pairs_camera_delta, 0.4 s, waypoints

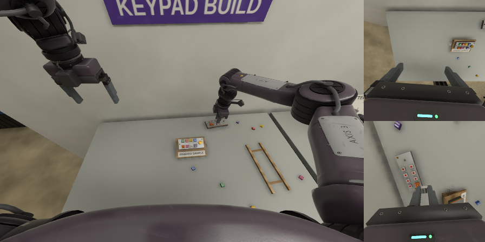R 220 -8 743, 0 62 78, 0 78 -62, 17. L -275 -71 392, 0 62 78, 100 0 0, 110. Base. Head 0 51. Camera 694, 0 -62 -78

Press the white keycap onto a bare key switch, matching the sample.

R: position x=+2 y=+0 z=+0 rotation rx=+0.0 ry=-0.1 rz=+0.0 grip=-17 | L: position x=+3 y=+0 z=-1 rotation rx=+0.0 ry=-0.1 rz=+0.1 | base forward=+0 left=-70 turn_left=+5.4
